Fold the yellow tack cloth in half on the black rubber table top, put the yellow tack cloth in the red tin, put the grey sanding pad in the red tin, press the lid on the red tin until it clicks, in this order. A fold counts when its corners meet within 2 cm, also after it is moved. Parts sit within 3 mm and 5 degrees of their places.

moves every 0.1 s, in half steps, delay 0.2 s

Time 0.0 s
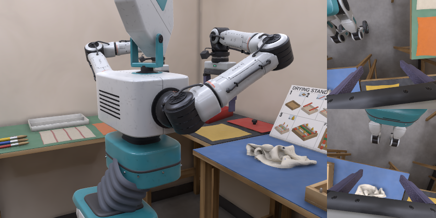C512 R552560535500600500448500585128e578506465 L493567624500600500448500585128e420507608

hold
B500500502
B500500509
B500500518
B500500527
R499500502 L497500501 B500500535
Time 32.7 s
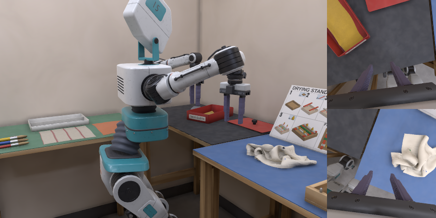C512 R578585580500600500569500427061e555513508 L544586685500600500537500407060e490534734

L503500528504494498500
L506502558508488495500
L507502583510482495500
L510504599513478491500
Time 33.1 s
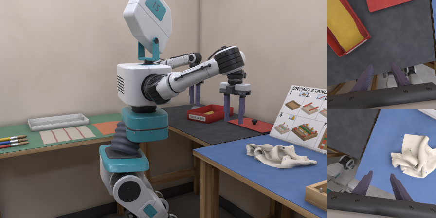C512 R578586580500600500569500428061e555513508 L545585687501600501539501408060e489534735

L512502607515476491500
L510502606515476491500
L510502606515476491500e463500510
L510504606515476491503
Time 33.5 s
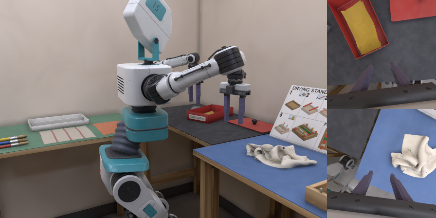C512 R578586580500600500569500427061e555513508 L547586708505599510553506415060e480536738

L510506606515478491500
L510510606514478490506
L512510605514478490500
L512512605515478488510
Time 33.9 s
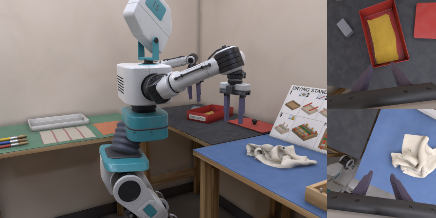C512 R578586580500600500569500427061e555513508 L549587731509597522567511427060e473537740

L512516605513480487500
L512516605513480487505
L512518605513480487500
L513520603512480484505e493504500
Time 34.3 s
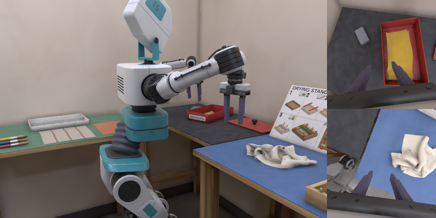C512 R578586580500600500569500427061e555513508 L552590754512594533579511440070e469539740

L511520602512480484500
L511518602511480486505
L511522597511482486500
L512528589511484486500
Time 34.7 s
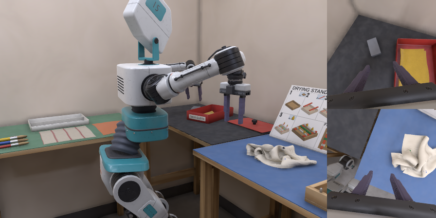C512 R578586580500600500569500427061e555513508 L554594777515589543588507454080e469541740

L512540570509488489500
L513550551507492493500
L513548532503494495500
L510538518502496497500
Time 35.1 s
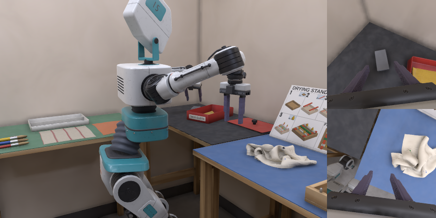C512 R578585580500600500569500427061e555513508 L555601796517584551594502465085e472544740

L506520506
L502506501
hold
hold
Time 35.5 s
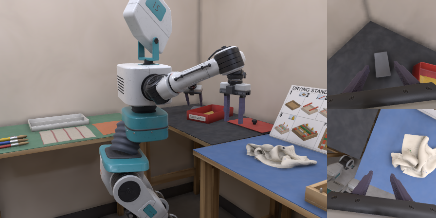C512 R578586580500600500569500427061e555513508 L557609801517583553595500468085e475546739

L505520510
L508538521
L509546527
L508540524
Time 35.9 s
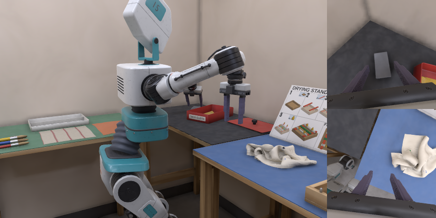C512 R578585580500600500569500427061e555513508 L558612803517583553595500468085e476547739

L506524513
L502508504501500498500
hold
L499498502500500500460
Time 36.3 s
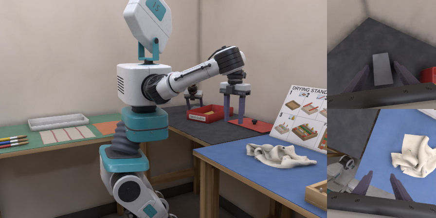C512 R578586580500600500569500427061e555513508 L559619807518583553595500468085e481551738

L500500500500500500460
L501500498500500500460
hold
L500500500500500500465
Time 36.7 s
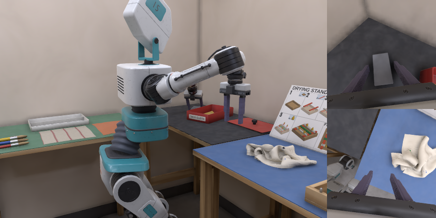C512 R578586580500600500569500427061e555513508 L559619807518583553595500468085e481551738

hold
hold
hold
hold
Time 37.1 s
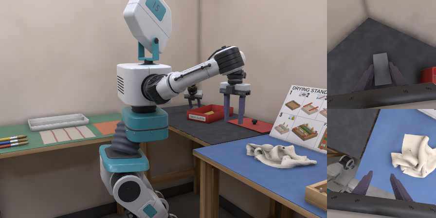C512 R578586580500600500569500427061e555513508 L559619807518583553595500468049e481551738

hold
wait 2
L502474497e494482501
L503444492500502500500
L504418486
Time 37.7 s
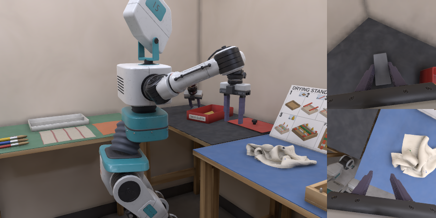C512 R578586580500600500569500427061e555513508 L559618807518583553595500468046e481551738

L508410477500504500500
L517424451500510500500
L525448428500514500500
L528474411499518502500
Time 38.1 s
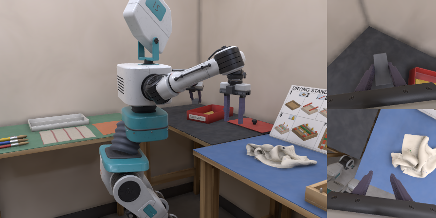C512 R578586580500600500569500427061e555513508 L561601803520583553594500465046e478544739

L532492402499520502500
L534500398499522502500e496496500
L536502399497522501500e506494499
L536502399498522499500e508496498
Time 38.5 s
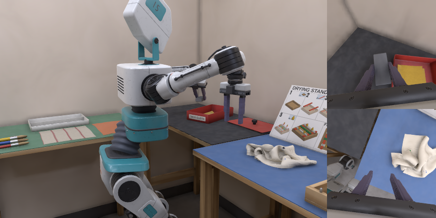C512 R578586580500600500569500427061e555513508 L567595783527582550588500453046e475543739

L534504398500522500500
L532510402500522500500
L529524410497520501500
L520558439497514501500
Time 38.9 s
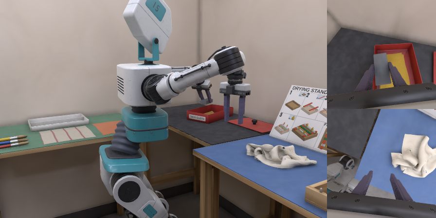C512 R578586580500600500569500427061e555514508 L575596760534582545579500439046e476542739

L511582471500508500500
L504576490
L501552498
L499532502
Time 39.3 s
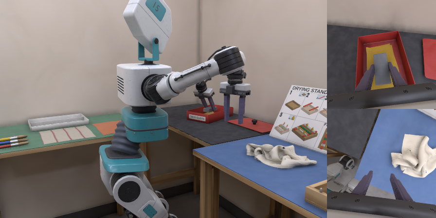C512 R578586580500600500569500427061e555514508 L578609749538583541573500432046e480546738

L500522500498500499526
L500510500
L499502502500500500500
hold
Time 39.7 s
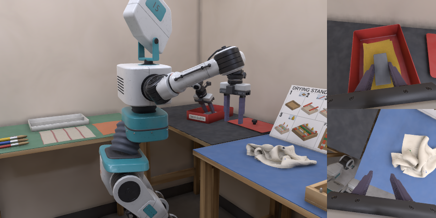C512 R578586580500600500569500427061e555514508 L579616749538583541573500432046e480549738

L500500500
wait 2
L500474500e499482502
L501444498e499472502
L505420492500502500500e502472501
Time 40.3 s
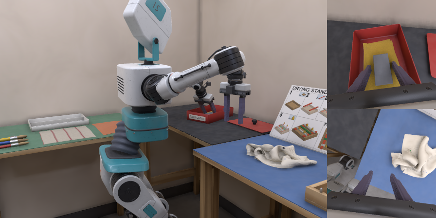C512 R578586580500600500569500427061e555514508 L578616749538583541573500432072e480549738

L516416479499506502496e511478498
L538440455499514502500e533484490
L557468432498520503492e551488483
L566486419500522504500e563492476
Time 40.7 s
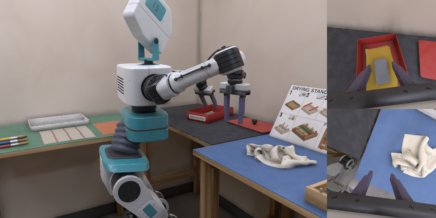C512 R578585580500600500569500427061e555513508 L580601747539583540571500430072e481543738

L568490415499522502490e569494470
L568494415499524502500e563496469
L567496417499524502500e559496467
L567498417499524502500
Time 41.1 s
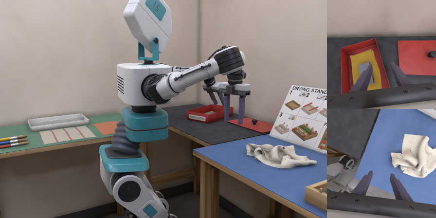C512 R578586580500600500569500427061e555513508 L593596731543584532560501420062e493541733

L567502417500524500500
L567506417498522499500
L567508417498522499500
L569510418499522497500
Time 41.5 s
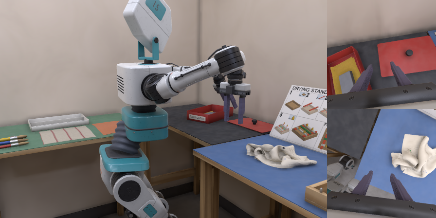C512 R578586580500600500569500427061e555513508 L608596712547585524544501410062e507541725

L567514422499522497500
L559528441501518498500
L551540464501514498500
L537542486
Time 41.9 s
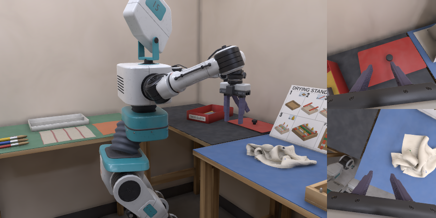C512 R578586580500600500569500427061e555513508 L623598694550585515529500404062e519543712

L522534500498504499500
L510518504
hold
L500500500501500498500
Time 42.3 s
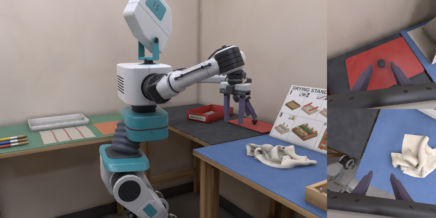C512 R578586580500600500569500428061e555513508 L631606690551585512522500402062e525547704

L500500500
hold
L502502501
L510516504
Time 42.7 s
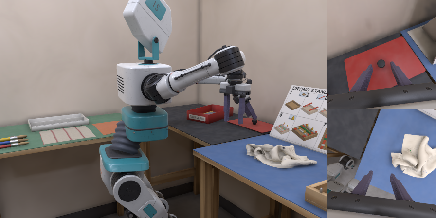C512 R578586580500600500569500427061e555513508 L632607690552585511521500402062e525548704

L518530505
L525538506
L523536505
L514522504
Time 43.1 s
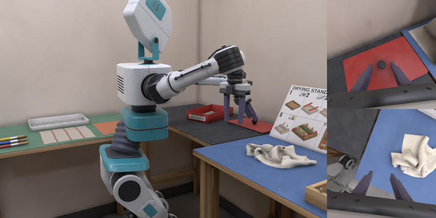C512 R578586580500600500569500427061e555513508 L634610690552585511522500402062e526550702

hold
hold
L499498502500500500460
L499500502500500500460
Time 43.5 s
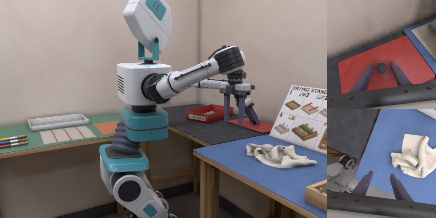C512 R578586580500600500569500427061e555513508 L637616691552585511521500402062e528552697

L500500500500498500460
hold
L500500500500500500500
L500500500500500500460
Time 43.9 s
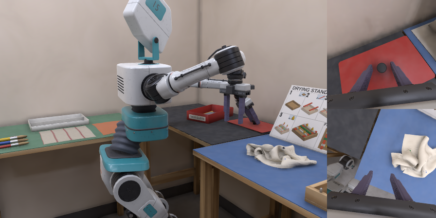C512 R578586580500600500569500427061e555513508 L637615691552585512522500402062e528552697

L500500500500500500490
L500500500500500500490
L500500500500500500490
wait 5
L500476500
L500452500
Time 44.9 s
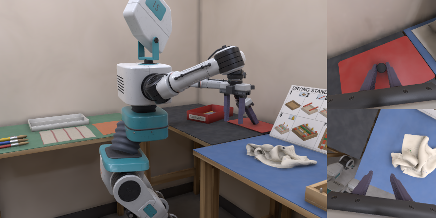C512 R578586580500600500569500427061e555513508 L637616691552585512522500402031e528552697

L502428501e501456506
L496420502500498500500e499452509
L479428518500484500500
L461448535500468500500
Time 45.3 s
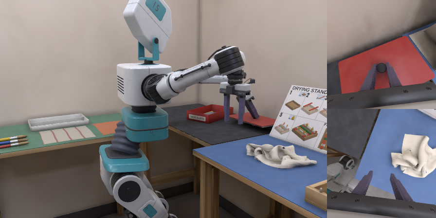C512 R578586580500600500569500427061e555513508 L637604691552585512522500403031e528547698

L450472549500456500500
L444488554500450500500
L438498556500446500500
L438498556500446500500
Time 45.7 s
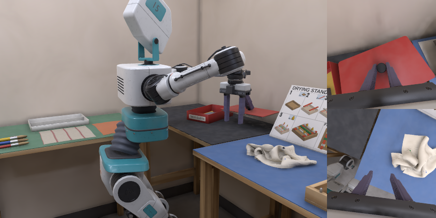C512 R578585580500600500569500427061e555514508 L628595699547585525547500412031e525540704

L438498556499448502500
L437498557499448502500
L438500556500448500500
L437500557500446500500
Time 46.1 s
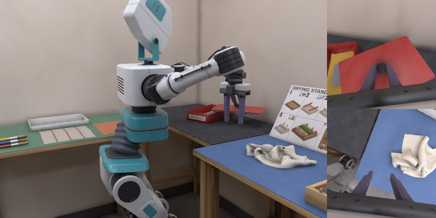C512 R578586580500600500569500427061e555514508 L615595712533585541578500437031e522539709

L440500557500446500500
L441500559500448500500e496492507
L442502558500448500500
L442502558500448500500
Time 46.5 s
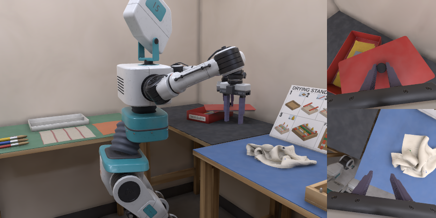C512 R578586580500600500569500427061e555514508 L601595725515585551596499473031e520539712

L443504559499448502500
L445504560499448502500
L446504558502448501500
L448504555502450501500
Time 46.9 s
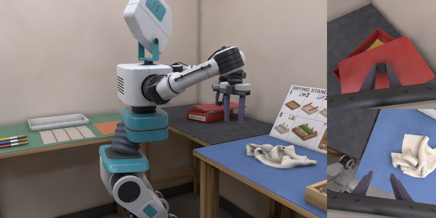C512 R578586580500600500569500427061e555514508 L589595738493585552599500513031e519539713

L458506544500458500500
L469508530501468498500
L483512515503480499500
L494514506502490501500
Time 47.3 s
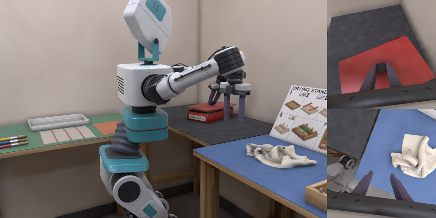C512 R578586580500600500569500427061e555514508 L578597749476585546589500546031e520541712

hold
L503502499
hold
hold
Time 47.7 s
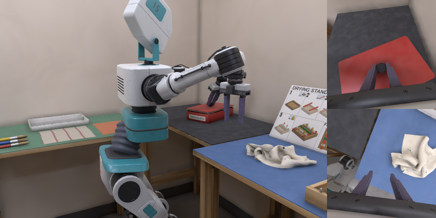C512 R578586580500600500569500427061e555514508 L577599750472585545585500553031e521542710

L498502499
L498506496
L498508496
L499510497
